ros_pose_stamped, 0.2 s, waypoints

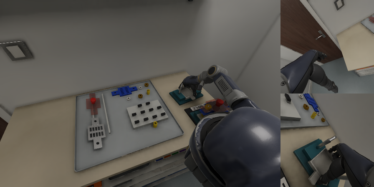R 431 -640 38, 3 -15 -99, 98 18 1, 67, tips 14 -10 124, 15 100 125, 6 45 63, -10 42 56, -22 42 51. L 368 450 346, 0 0 -100, -100 0 0, 96, tips 15 12 123, 21 -106 124, 4 -106 125, -13 -107 122, -28 -104 102. Base. Head -34 44. Camera 100 -47 606, 59 -41 -70, -57 -83 0
right_pose: {position: {x: 0.4305, y: -0.6397, z: 0.0377}, orientation: {x: 0.638, y: 0.767, z: -0.045, w: 0.059}}
right_gripper: {position: 0.0673}
right_thumb: {thumb_x: 0.0144, thumb_y: -0.0097, thumb_z: 0.1237}
right_index: {index_x: 0.0152, index_y: 0.1001, index_z: 0.1254}
right_middle: {middle_x: 0.0060, middle_y: 0.0451, middle_z: 0.0627}
right_ring: {ring_x: -0.0097, ring_y: 0.0418, ring_z: 0.0560}
right_little: {little_x: -0.0218, little_y: 0.0417, little_z: 0.0506}
left_pose: {position: {x: 0.3677, y: 0.4504, z: 0.3464}, orientation: {x: 0.707, y: -0.707, z: -0.001, w: 0.001}}
left_gripper: {position: 0.0960}
left_thumb: {thumb_x: 0.0151, thumb_y: 0.0120, thumb_z: 0.1231}
left_index: {index_x: 0.0211, index_y: -0.1057, index_z: 0.1242}
left_middle: {middle_x: 0.0040, middle_y: -0.1062, middle_z: 0.1253}
left_ring: {ring_x: -0.0125, ring_y: -0.1069, ring_z: 0.1215}
left_little: {little_x: -0.0281, little_y: -0.1044, little_z: 0.1022}
base: {forward: 0.0000, left: 0.0000, turn_left: 0.000}
head: {pan: -0.601, tilt: 0.768}

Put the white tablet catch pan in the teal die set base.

right_pose: {position: {x: 0.4305, y: -0.6397, z: 0.0376}, orientation: {x: 0.638, y: 0.766, z: -0.045, w: 0.060}}
right_gripper: {position: 0.0691}
right_thumb: {thumb_x: 0.0154, thumb_y: -0.0127, thumb_z: 0.1227}
right_index: {index_x: 0.0152, index_y: 0.1051, index_z: 0.1235}
right_middle: {middle_x: 0.0060, middle_y: 0.0441, middle_z: 0.0677}
right_ring: {ring_x: -0.0097, ring_y: 0.0418, ring_z: 0.0590}
right_little: {little_x: -0.0207, little_y: 0.0397, little_z: 0.0526}
left_pose: {position: {x: 0.3677, y: 0.4505, z: 0.3465}, orientation: {x: 0.707, y: -0.707, z: 0.000, w: 0.001}}
base: {forward: -0.0001, left: -0.0001, turn_left: 0.000}
